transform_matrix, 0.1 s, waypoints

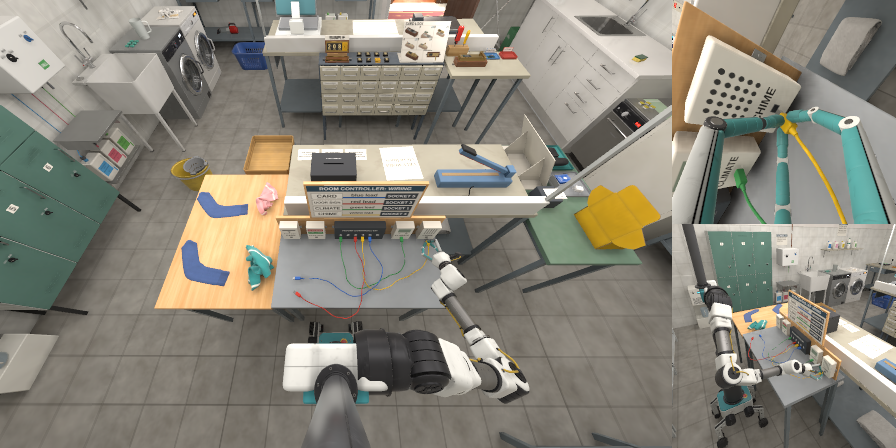R 551 -508 909, 83 1 -56, -56 1 -83, 7, tips 0 -6 196, 11 4 198, -12 4 198. Base. Head 0 60. Camera 38 -12 2020, 50 0 -87, 0 -100 -1
matrix: 0.004 -0.559 0.829 0.551 -1.000 0.005 0.008 -0.508 -0.009 -0.829 -0.559 0.909; gripper: 0.007; thumb: 0.000 -0.006 0.196; index: 0.011 0.004 0.198; middle: -0.012 0.004 0.198
base: 0.000 0.000 0.000
head: -0.002 1.051

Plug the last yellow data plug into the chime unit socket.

matrix: 0.019 -0.582 0.813 0.563 -1.000 0.009 0.030 -0.508 -0.025 -0.813 -0.582 0.909; gripper: 0.021; thumb: 0.000 0.004 0.192; index: -0.022 -0.006 0.183; middle: 0.023 -0.005 0.182
base: 0.000 0.001 0.000
head: 0.002 1.053
